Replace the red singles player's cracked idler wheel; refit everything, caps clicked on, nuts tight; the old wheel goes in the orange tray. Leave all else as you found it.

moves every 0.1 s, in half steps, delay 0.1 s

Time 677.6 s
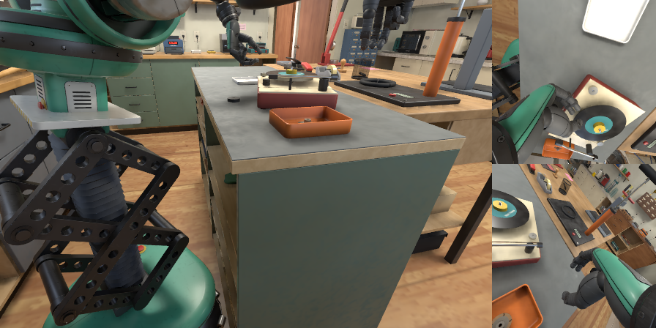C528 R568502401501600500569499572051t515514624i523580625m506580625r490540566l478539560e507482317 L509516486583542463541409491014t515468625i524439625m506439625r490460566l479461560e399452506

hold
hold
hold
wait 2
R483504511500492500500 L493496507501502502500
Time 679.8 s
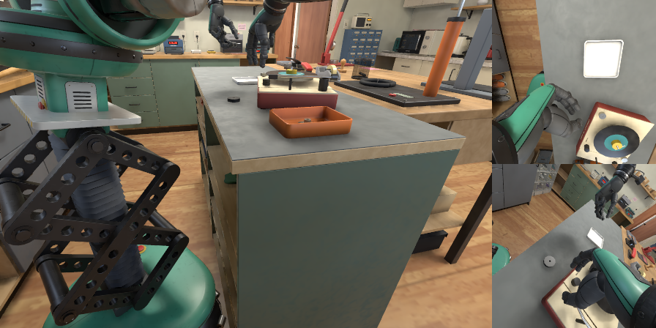C528 R503518444500600500455500590051t515514624i523580625m506580625r490540566l478539560e523480343 L487505516565554447543416467014t515468625i524439625m506439625r490460566l479461560e385453510

R434560545502464499500 L477488533504510502500
R455570530502474499500 L482492527503508501500
R474568515500486500500e506516527 L485492520503506501500
R488552503501494502500e501510509 L489494512503504501500
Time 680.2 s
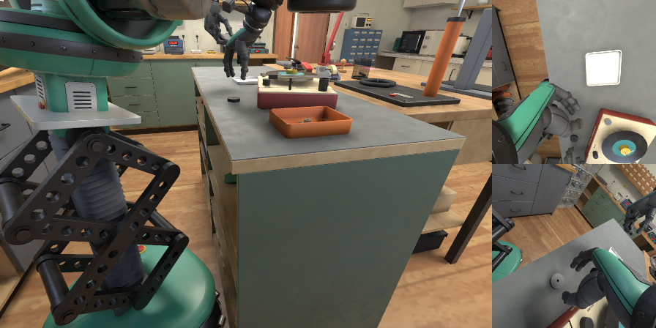C528 R492529452500600500437500577051t515514624i523580625m506580625r490540566l478539560e526482353 L483503522561557444542418463014t515468625i524439625m506439625r490460566l479461560e383454511

R497532499 L493496507
hold
R500506500 L499500503500502500500
hold
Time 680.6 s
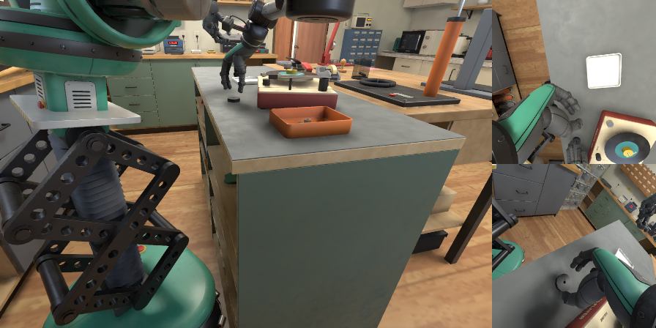C528 R490537453499600500435500576051t515514624i523580625m506580625r490540566l478539560e526484354 L481502524560557444542418461014t515468625i524439625m506439625r490460566l479461560e383454511

L500500500500500500500
hold
L499498498
hold
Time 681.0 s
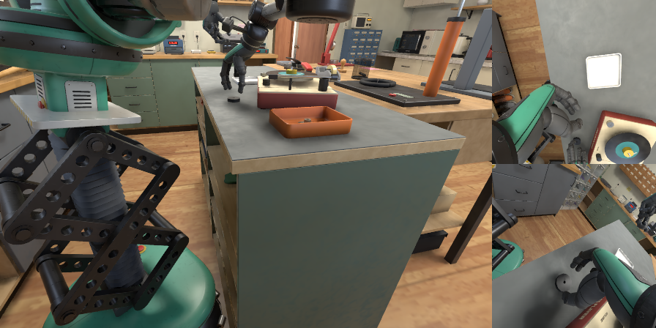C528 R490537453500600500435499576051t515514624i523580625m506580625r490540566l478539560e526484354 L481502524559557444542418461014t515468625i524439625m506439625r490460566l479461560e383454511

hold
R501512497
R501526497
R499534498
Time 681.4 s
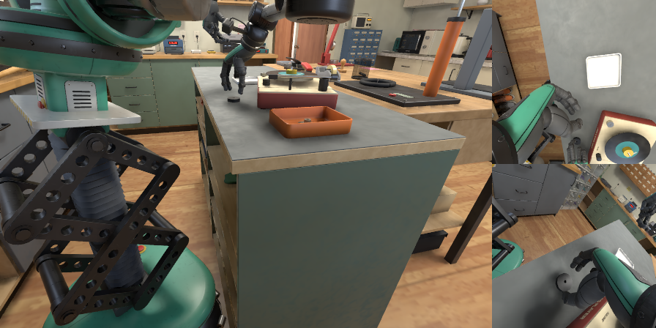C528 R490538453500600500435499576051t515514624i523580625m506580625r490540566l478539560e526485354 L481502524559557444542418461014t515468625i524439625m506439625r490460566l479461560e383454511

R499530498
R499522498
R500516500
R500508500
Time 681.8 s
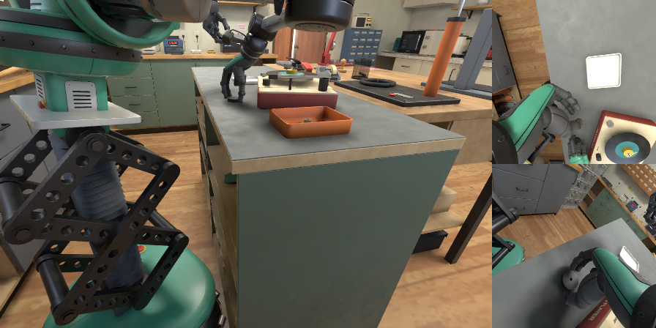C528 R490545453499600500435499576051t515514624i523580625m506580625r490540566l478539560e526487354 L481502524559557444542418461014t515468625i524439625m506439625r490460566l479461560e383454511

hold
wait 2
Rt500505500i500495500m500495500
hold
Rt500505500i500495500
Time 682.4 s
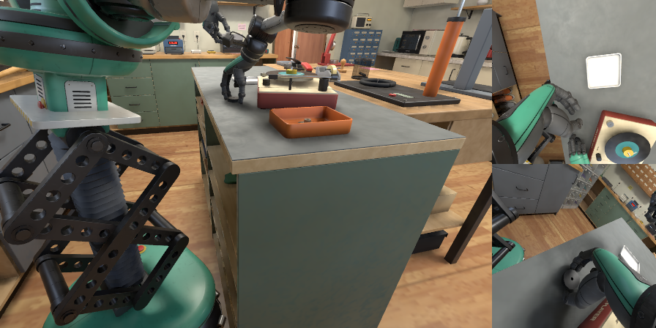C528 R490545453499600500435499576049t515514624i523579625m506579625r490540566l478539560e526487354 L481502524559557444542418461014t515468625i524439625m506439625r490460566l479461560e383454511

Rt500504500i500495500m500496500
Rt500504500i500496500m500496500
Rt500504500i500496500m500496500
Rt500499500i500501500m500496500
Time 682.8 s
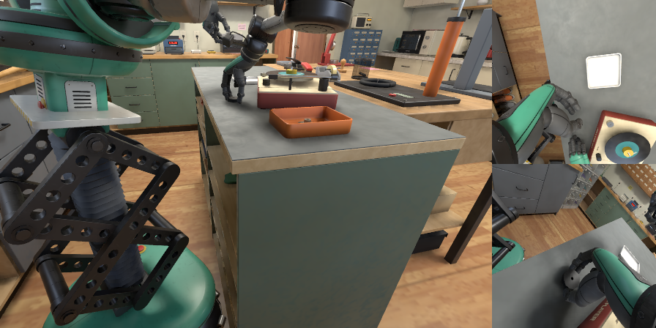C528 R490545453499600500435499576038t515520624i523573625m506573625r490540566l478539560e526487354 L481502524559557444542418461014t515468625i524439625m506439625r490460566l479461560e383454511

Ri500501500m500496500
Rt500506499i500497500m500499500
Rt501516497i500492499m500496499r500500498l501500498
Rt501516497m500496498r500500497
Rt501516497i499492498m500494498r500500497l501500497
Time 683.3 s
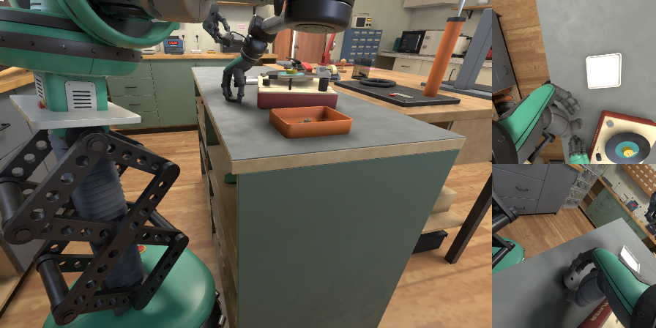C528 R490545453499600500435499576035t515521624i524571626m506571625r490540565l479539559e526487354 L481502524559557444542418461014t515468625i524439625m506439625r490460566l479461560e383454511

R499496498t501517496i499491498m500492497r500500497
R500490500t501518496i499490498m500491497r500500497l501500497
R500484500r500500497
R500480500t502519496i498490498r500500497l500500498
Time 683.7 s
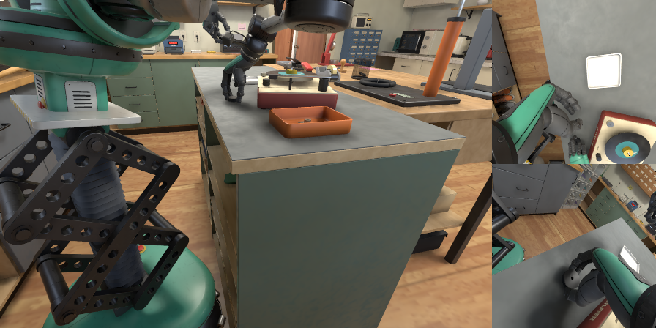C528 R490544453500600500435499576034t515522624i524571625m507571625r490540561l479539555e526487354 L481502524559557444542418461014t515468625i524439625m506439625r490460566l479461560e383454511

R500478500m499491497r500501497l500500498
R500478500t503520495l500501498
R500484500i499489497m499490497r500501498
hold
